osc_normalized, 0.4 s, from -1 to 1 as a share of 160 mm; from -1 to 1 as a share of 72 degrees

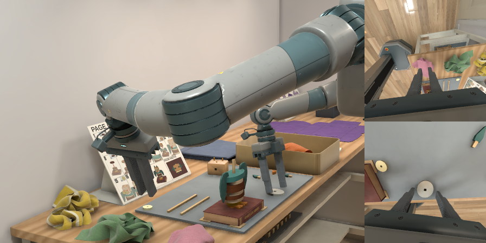R 474 -316 37, -24 5 -97, -20 -98 0, 72. L 499 392 231, 1 -39 -92, 100 3 0, 20. Base. Camera -331 1461 680, 55 -81 -20, -83 -55 -3

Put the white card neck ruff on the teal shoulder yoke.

[0.000, 0.003, -0.029, 0.000, 0.002, 0.000, 0.51, 0.000, 0.000, 0.000, 0.000, 0.000, 0.000, 0.69, 0.000, 0.000, 0.000]
